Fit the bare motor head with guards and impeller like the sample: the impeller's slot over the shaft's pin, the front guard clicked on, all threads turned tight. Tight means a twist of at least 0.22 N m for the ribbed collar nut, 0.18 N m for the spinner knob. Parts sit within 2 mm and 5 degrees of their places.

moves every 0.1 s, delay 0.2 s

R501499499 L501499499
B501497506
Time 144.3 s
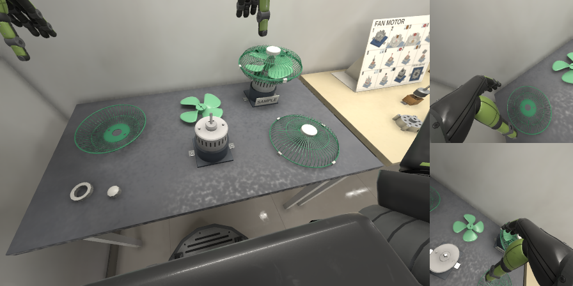C553 R520525348500600499478501598096t515488623i521606624m504606625r487607622l472604602e591511306 L409532340500600500522500402096t515512623i521394624m504394625r487393622l472396602e381527263

B502489520
B504479538
L504498500 B506472551
B508468558
B508469556
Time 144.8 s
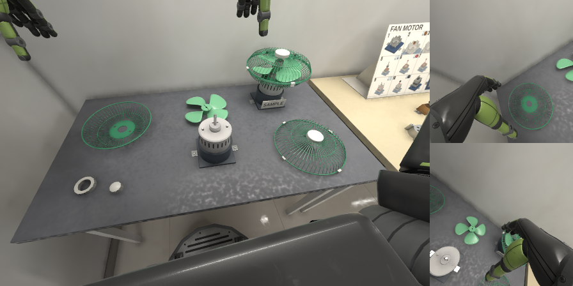C553 R520524349500600500478501598096t515488623i521606624m504606625r487607622l472604602e592511304 L409532340500600500522500402096t515512623i521394624m504394625r487393622l472396602e381527265

B506474547
B504482533
B502492514
hold
hold
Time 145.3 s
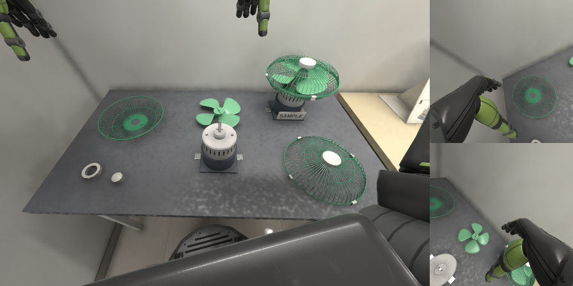C553 R519525348500600499478501598096t515488623i521606624m504606625r487607622l472604602e590511305 L409532340500600500522500402096t515512623i521394624m504394625r487393622l472396602e380527263

hold
hold
hold
hold
Ri501500500r500494501l500499500
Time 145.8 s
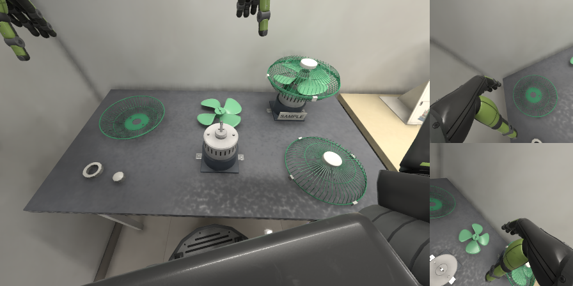C553 R520525348500600499478501598096t515488623i521606624m504606625r487607622l472604602e591511307 L409532340500600500522500402096t515512623i521394624m504394625r487393622l472396602e381527263

Ri502500500m501500500r500467498l502482507
Rm502500500r502438474l505451500
Ri502500500m502500500r502444453l507437475
Rr503468451l505456455
Rl503483458
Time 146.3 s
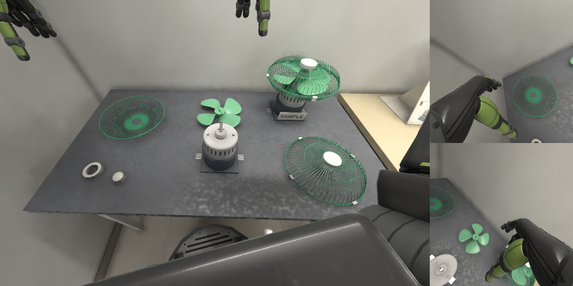C553 R520525348500600499478501598096t515488623i523605624m505606625r487556609l474569608e591511307 L409532340500600500522500402096t515512623i521394624m504394625r487393622l472396602e381527263

Rr500499490l500499479
Rl501500496
R499500499500501500500t500510501i500486501m500489500r500501496l501501498
R496504500499504500500t500512501i500485501m500488500
R491509502497507499500t500513501i500487500m500488500
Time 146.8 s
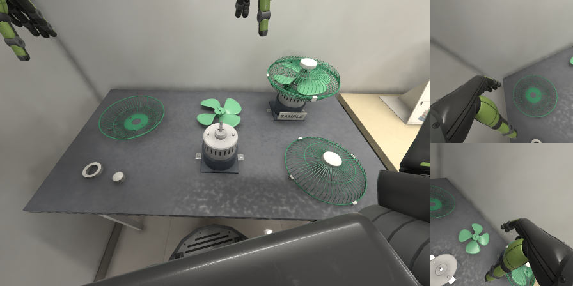C553 R519525348500600499479501598096t515490624i524602625m506604625r490540569l479538562e590511307 L409532340500600500522500402096t515512623i521394624m504394625r487393622l472396602e381527263

R485515504495511499500t500512500i500489500m500488500l500500499
R482519506495514500500t500513500i500488500m500488500
R480521507494515500500t500512500i500488500m500488500
R480521506494516500500t500512500i500488500m500488500
R480522506494517500500t500511500i500488500m500488500
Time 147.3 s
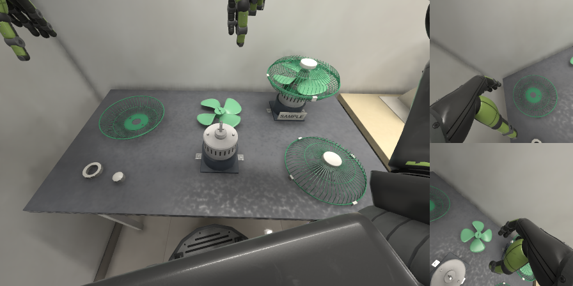C553 R511534351500600490500510600056t515511624i524580625m506584625r490540566l479539560e581510311 L409532340500600500522500402096t515512623i521394624m504394625r487393622l472396602e381527263

R480521506494516501500t500510500i500495500m500488500
R480522506494516502500t500509500i500494500m500495500e474498506
R481521506494516502500t500503500i500497500m500495500e475496503
R481521506494516502500t500503500e474501505
R481521506494516503500t500504499i500497499m500496499
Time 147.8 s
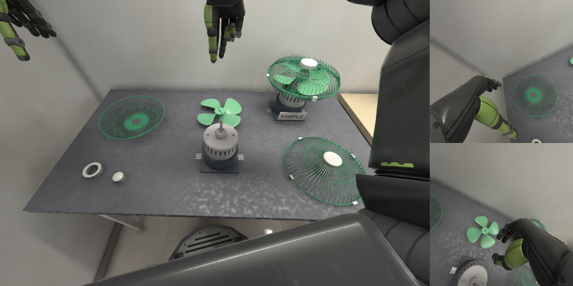C553 R501545354494598480528521594031t515524625i524569626m506570625r490540566l479539560e569510315 L409532340500600500522500402096t515512623i521394624m504394625r487393622l472396602e381527263

R481521507495516503500t501517496i499491498m500492497r500501498l500500498
R482522507495516503500t500505499i499497499m500497499r501500500l501500500
R482523506495516504500t500497501i500503501m500502501r500500501
R481522505495516505500r500500501l500500501
R481521505495516505500
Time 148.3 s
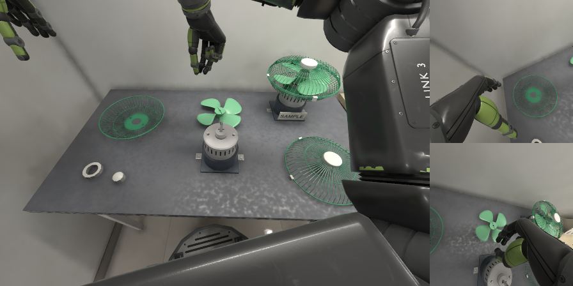C553 R489557358482595473553532578014t515534623i523562624m506563624r490540565l479539559e555513319 L409532340500600500522500402096t515512623i521394624m504394625r487393622l472396602e381527263

R482521505495516505500
R482522506496517505500
R482522506497517505500
R481522505497516505500
R481521505497516506500
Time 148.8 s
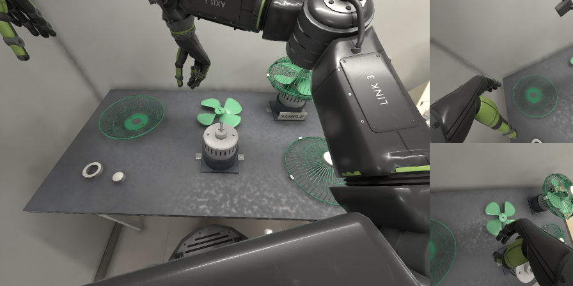C553 R476571362464589474573545552025t515527624i524567626m506567625r490540566l478539560e542523322 L409532340500600500522500402096t515512623i521394624m504394625r487393622l472396602e381527263

R482521505497516506500
R482522504497516507500
R482522504498516507500
R482521505499516506500
R481521504499516506500
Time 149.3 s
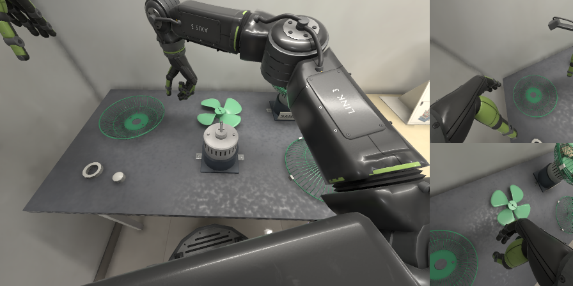C553 R466582365448583481579555528026t515527624i524567626m506567625r490540566l478539560e535530323 L409532340500600500522500402096t515512623i521394624m504394625r487393622l472396602e381527263

R482521503499516507500
R484521502499515507500
R488518502500513505500
R492514500500509504500
R497508499500505503500
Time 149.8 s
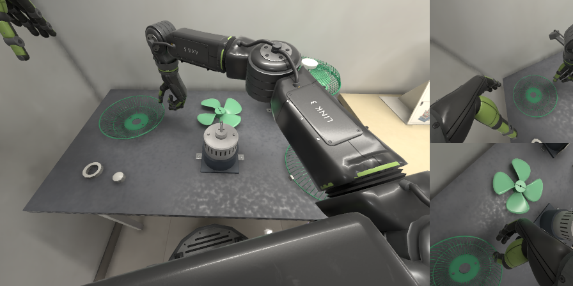C553 R455595368436576497576565503026t515527624i524567626m506567625r490540566l478539560e528539323 L409532340500600500522500402096t515512623i521394624m504394625r487393622l472396602e381527263

R500503499
hold
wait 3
R501498499
R502497498
hold
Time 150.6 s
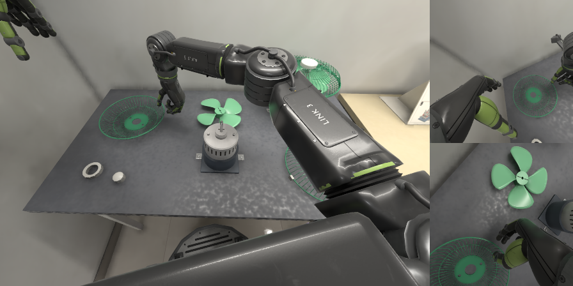C553 R453598368433574501574567498026t515527624i524567626m506567625r490540566l478539560e528542323 L409532340500600500522500402096t515512623i521394624m504394625r487393622l472396602e381527263

hold
hold
R498507498e495511500
R494517498e492519498
R489526498500501500500
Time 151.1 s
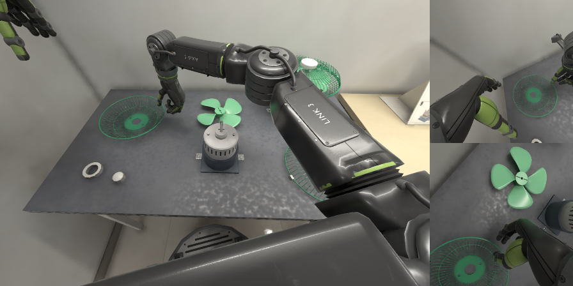C553 R453598368433574501574567498026t515527624i524567626m506567625r490540566l478539560e528542323 L409532340500600500522500402096t515512623i521394624m504394625r487393622l472396602e381527263

R487529498
R489524498
R494514499
R498506499
hold
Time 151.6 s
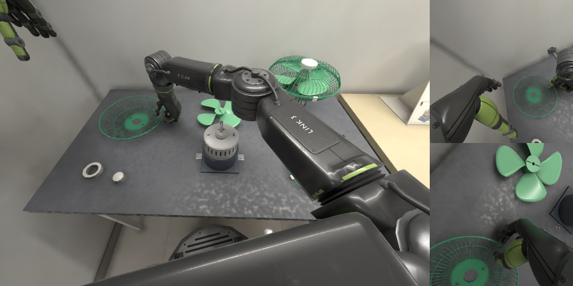C553 R448611367433574502574567497026t515527624i524567626m506567625r490540566l478539560e521551321 L409532340500600500522500402096t515512623i521394624m504394625r487393622l472396602e382527262

hold
R501499499
hold
Rt500506500i500494500m500495500
hold
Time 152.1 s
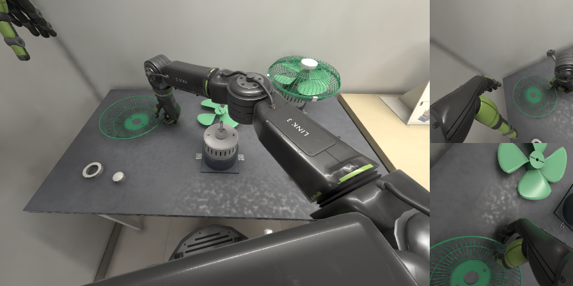C553 R447613367433574502574567498026t515527624i524567626m506567625r490540566l478539560e519553320 L409532340500600500522500402096t515512623i521394624m504394625r487393622l472396602e381527263

Ri500494500m500495500
Rt500505500i500494500m500495500
Rt500504500i500494500m500495500
Rt500504500i500493500m500495500
Rt500505500i500493500m500495500
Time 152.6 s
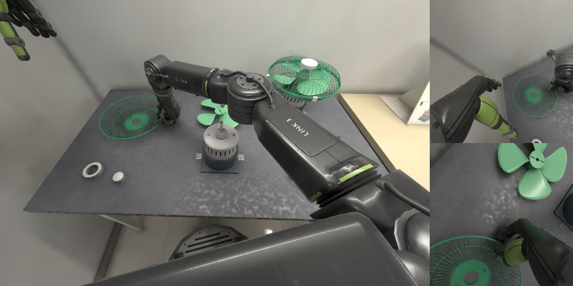C553 R447613367433574502574567498011t515534625i524559626m506560625r490540566l478539560e519553320 L409532340500600500522500402096t515512623i521394624m504394625r487393622l472396602e381527263

Rt500505500i500494499m500495500
Rt500505500m500495500
Rm500498500
Rt502520492i497488496m500492495r500500499l501500499
Rt505538478i494479490m499483488r500500497l501500497
Rt508548464i491473484m498477483
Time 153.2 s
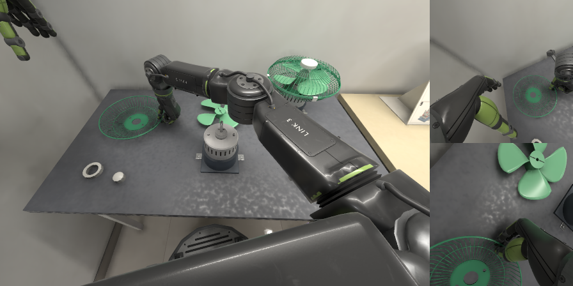C553 R447613367433574502574567498000t515539625i524552626m506553626r490540566l478539560e519553320 L409532340500600500522500402096t515512623i521394624m504394625r487393622l472396602e381527263

R501498499t508547465i491473484r500500497
R501493499t509547465i491472484m498477485r500500497l501500498
R501487499t509547466l501500498
R501480499r500500497l500500498
R502475499r500500497l500500498
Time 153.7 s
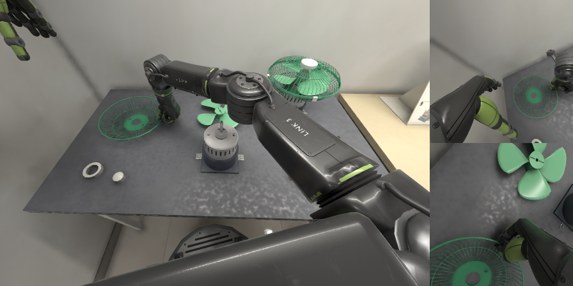C553 R447611367434575502575566498000t515541624i524550626m506552624r490540562l479539556e519551320 L409532340500600500522500402096t515512623i521394624m504394625r487393622l472396602e382527262

R502477499
R501484499r500501497l500501498
R501492499
hold
Rr500501499l500501499
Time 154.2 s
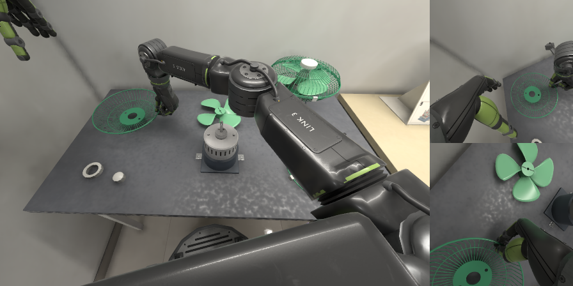C553 R447602367434575502575566498000t515541624i524550626m506552624r490540558l479540553e520547320 L409532340500600500522500402096t515512623i521394624m504394625r487393622l472396602e381527263

hold
R502497499
R508493497501499501500t509548465r499501499l500501499
R515488495501498501500
R524480493500497501500
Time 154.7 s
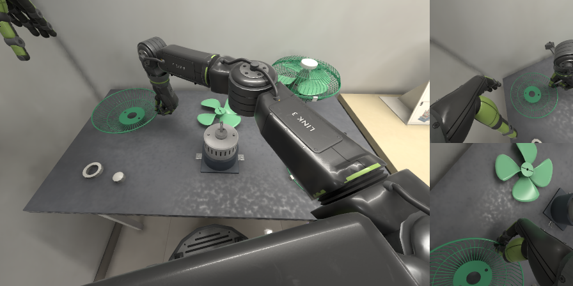C553 R447601367434575502575566498000t515541624i524550626m506552624r490541557l478541552e520546320 L409532340500600500522500402096t515512623i521394624m504394625r487393622l472396602e382527262

R532473490499495501500
R537469489500494501500
R539468488500494501500
R538468487499494501500
R538467487499494501500
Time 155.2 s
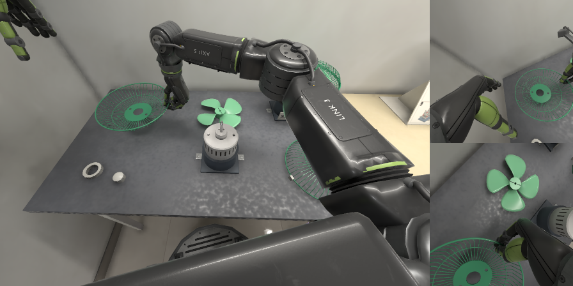C553 R462588362433574497574567504000t515541624i524550626m506552624r490542556l478542551e544538326 L409532340500600500522500402096t515512623i521394624m504394625r487393622l472396602e381527262

R539467488500494501500
R539468488500494501500
R539469487499493501500
R540471487499493501500
R542476486499494501500
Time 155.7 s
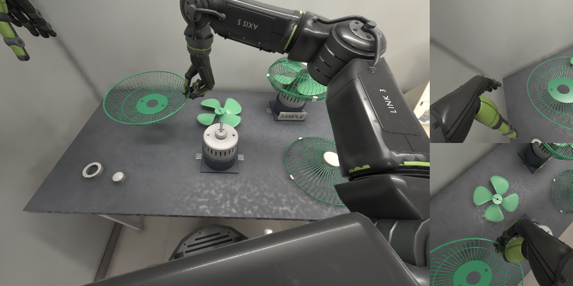C553 R481573356433574491573568512000t515541624i524550626m506552624r490542556l478542551e562532325 L409532340500600500522500402096t515512623i521394624m504394625r487393622l472396602e381527262

R545482484499494500500
R547488483500494500500
R547491483500494501500
R548492483499493501500
R547493483499493501500
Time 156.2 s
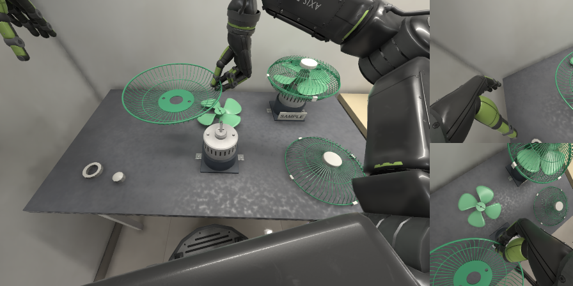C553 R507561347434573482570568521000t515541624i524550626m506552624r490542556l478542551e588530317 L409532340500600500522500402096t515512623i521394624m504394625r487393622l472396602e381527262

R544494484499494501500t510548465m498478485r500501500e535504477
R539496485500495500500
R525503490500497500500
R510511496499498500500
R502509499
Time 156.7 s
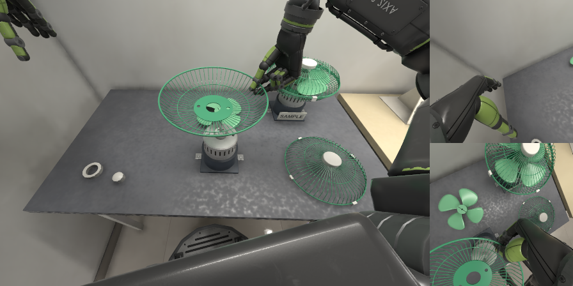C553 R529559339436572475567569527000t515541624i524550626m506552624r490543556l478542551e603533307 L409532340500600500522500402096t515512623i521394624m504394625r487393622l472396602e381527263

hold
R500499499
hold
hold
hold
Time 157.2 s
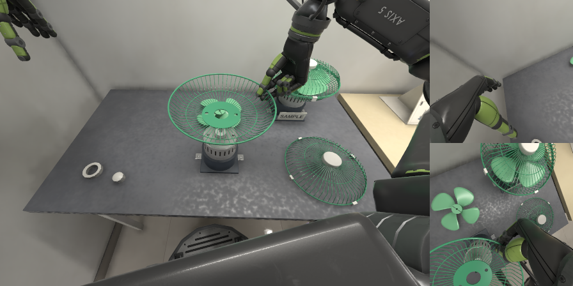C553 R532562338436572473567569528000t515541624i524550626m506552624r490543556l478542551e606535306 L409532340500600500522500402096t515512623i521394624m504394625r487393622l472396602e381527263

R499499500
hold
R499499499
hold
hold
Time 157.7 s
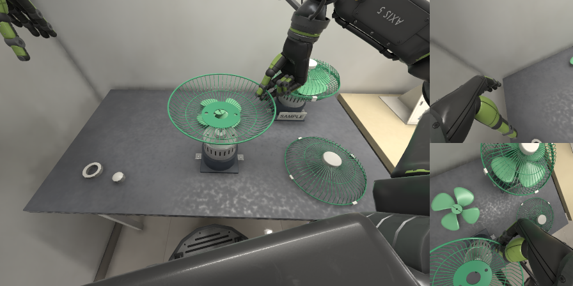C553 R532562338436572473567569528000t515541624i524550626m506552624r490543556l478542551e606535306 L409532340500600500522500402096t515512623i521394624m504394625r487393622l472396602e381527263

hold
R501505498
R501513497m498478487
R501521496
R502526496501499501500
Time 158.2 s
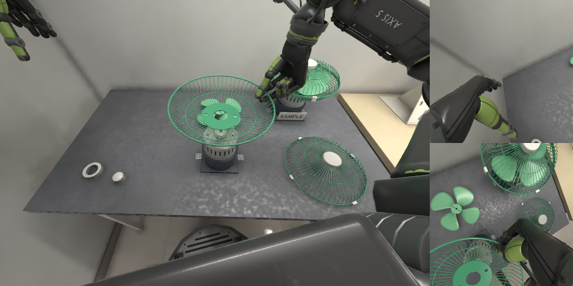C553 R532564338436572473567569528000t515541624i524550626m506552624r490543556l478542551e606535306 L409532340500600500522500402096t515512623i521394624m504394625r487393622l472396602e381527263

R502524497
R501517498
R500508499
hold
hold
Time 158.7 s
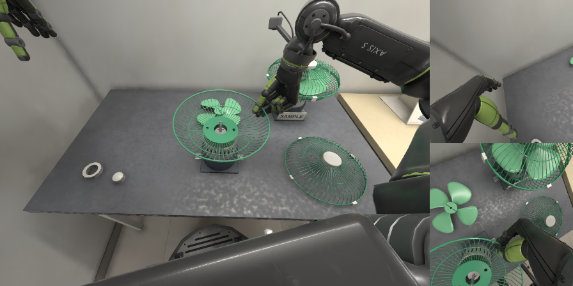C553 R532576337436572473566569529000t515541624i524550626m507552625r490543556l478542551e609540304 L409532340500600500522500402096t515512623i521394624m504394625r487393622l472396602e381527263

hold
R500502499499500500500
R500505499
R499507499499500499500t511548465m498478485
R500507499499500499500
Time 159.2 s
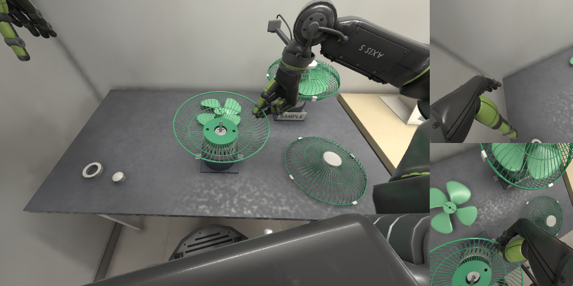C553 R532578337437572473567569529000t515541624i524550626m507552625r490543556l478542551e609541304 L409532340500600500522500402096t515512623i521394624m504394625r487393622l472396602e381527263

R500506499
R500505499
R500503499
hold
hold
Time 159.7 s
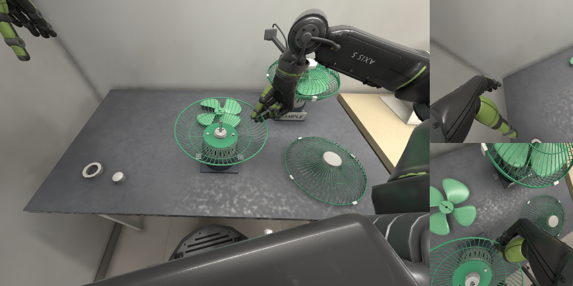C553 R532582337438573472567568528000t515541624i524550626m506552625r490543556l478542551e609542304 L409532340500600500522500402096t515512623i521394624m504394625r487393622l472396602e381527263

R500499499t508539477i493479489m499483490
Rt502515494i498492497m500494497
Rt500499500i500501500m500501500
Rt500497499i500503500m500503500
Rt500496499i501508501m500505500
Rt500489499i501518499m500515500r500498504l501498502
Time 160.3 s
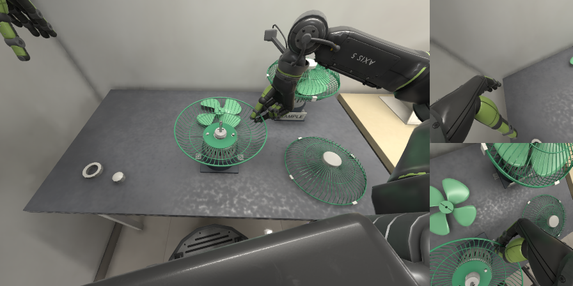C553 R532582337437573472567568528000t515538625i524550626m506552625r490543556l478542551e609542304 L409532340500600500522500402096t515512623i521394624m504394625r487393622l472396602e381527263

Rt500488500i501520498m500511501r500499504l500499503
Rt500493501i499516499r500498507l501498506
Rt500499501i499504500l500499503
Ri499497501r500500504l501498503
Rr500500502l501499503
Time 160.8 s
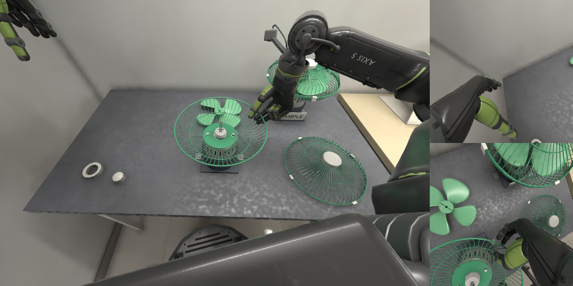C553 R532582337437573472567569528026t515526624i524570625m506565625r490541562l478540555e609543304 L409532340500600500522500402096t515512623i521394624m504394625r487393622l472396602e381527263

Rr500500502
hold
Rr500500501l500500501
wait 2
Lr500502500
Li501500500m501500500r500520501l501508504
Li502500500r501552487l503537506
